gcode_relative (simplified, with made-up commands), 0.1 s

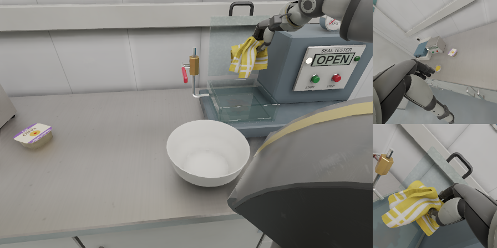R 442 -684 249, 20 -14 -97, 79 -57 24, 9, tips 16 41 100, 17 69 108, 2 54 108, -11 60 102, -23 62 92. L 428 -57 452, 0 0 -100, -100 0 0, 81, tips 13 10 103, 18 -89 104, 3 -90 105, -11 -90 102, -24 -88 86. Camera 256 -70 441, 47 -64 -61, -81 -59 0

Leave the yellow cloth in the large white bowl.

T1 G91 G1 X0.0 Y0.0 Z0.0 A0.0 B0.0 C0.0 S0.0
